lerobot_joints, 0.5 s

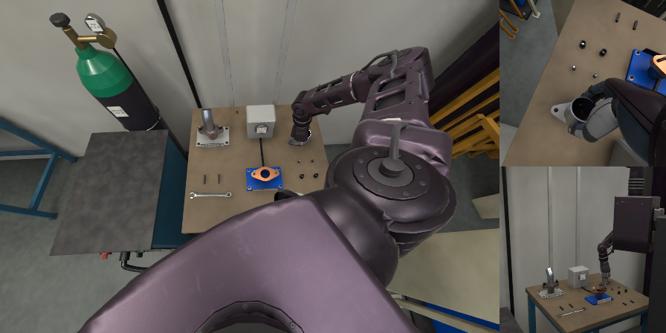R joints 68 67 -119 83 78 -49 -105, 354 -464 86, 30 -57 -76, -59 52 -62, 34, tips 13 17 104, 20 63 105, 3 65 106, -11 57 101, -23 72 92. Torso joints 898. Base. Head -32 66. Camera 102 -36 735, 34 -21 -91, -53 -85 0
{"j1.pos": 68.4, "j2.pos": 66.6, "j3.pos": -119.4, "j4.pos": 82.7, "j5.pos": 78.2, "j6.pos": -49.4, "j7.pos": -104.9, "grip.pos": 42, "thumb_x.pos": 13.5, "thumb_y.pos": 17.3, "thumb_z.pos": 104.2, "index_x.pos": 20.0, "index_y.pos": 62.7, "index_z.pos": 105.3, "middle_x.pos": 3.0, "middle_y.pos": 65.3, "middle_z.pos": 105.6, "ring_x.pos": -10.9, "ring_y.pos": 57.0, "ring_z.pos": 101.4, "little_x.pos": -23.4, "little_y.pos": 71.5, "little_z.pos": 92.3, "t1.pos": 897.6, "forward.pos": 0.0, "left.pos": 0.0, "turn_left.pos": 0.0, "pan.pos": -32.1, "tilt.pos": 65.9}

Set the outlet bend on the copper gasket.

{"j1.pos": 76.0, "j2.pos": 71.3, "j3.pos": -121.5, "j4.pos": 90.0, "j5.pos": 77.2, "j6.pos": -54.8, "j7.pos": -103.8, "grip.pos": 24, "thumb_x.pos": 17.7, "thumb_y.pos": 58.3, "thumb_z.pos": 84.3, "index_x.pos": 17.2, "index_y.pos": 37.2, "index_z.pos": 96.9, "middle_x.pos": 3.9, "middle_y.pos": 48.5, "middle_z.pos": 100.8, "ring_x.pos": -10.3, "ring_y.pos": 52.9, "ring_z.pos": 100.2, "little_x.pos": -23.2, "little_y.pos": 71.3, "little_z.pos": 92.7, "t1.pos": 897.0, "forward.pos": 0.0, "left.pos": 0.1, "turn_left.pos": 0.0, "pan.pos": -32.0, "tilt.pos": 65.9}
